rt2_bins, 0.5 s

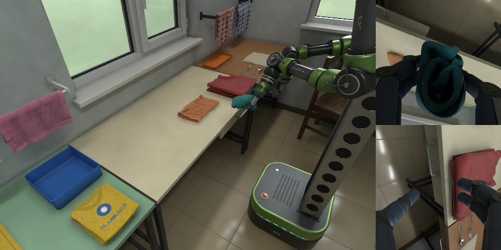R 345 -131 287, 59 0 -81, 81 -1 59, 55, tips 0 -37 145, 12 35 146, -12 35 146. L 346 185 344, 43 0 -90, -25 96 -12, 23, tips 0 20 145, 12 -20 147, -12 -20 147. Base. Camera 42 1145 979, 46 -64 -62, -82 -57 -3

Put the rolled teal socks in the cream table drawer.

0 130 128 127 128 128 128 143 128 128 128 128 128 128 128 128 128 130 128 127 128 128 128 209 128 128 128 128 128 128 128 128 128 128 128 128
